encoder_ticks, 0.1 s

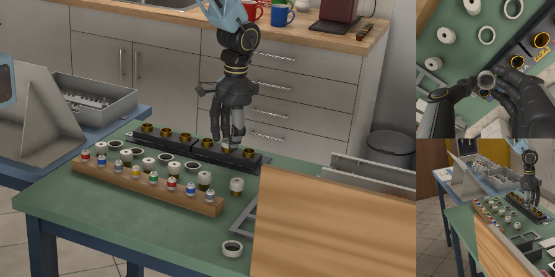R joints 5 70 -10 73 16 38 -66, 844 -150 87, 0 0 -100, 70 71 0, 39, tips 0 -30 176, 30 25 177, 0 32 179, -30 24 177. Torso joints 783. Camera -409 -792 742, 79 45 -43, 51 -86 5
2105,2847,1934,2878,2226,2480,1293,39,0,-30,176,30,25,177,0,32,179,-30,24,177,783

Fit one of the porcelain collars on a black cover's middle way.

2067,2866,1884,2844,2292,2509,1501,24,0,-23,175,30,24,177,0,22,177,-30,23,177,783
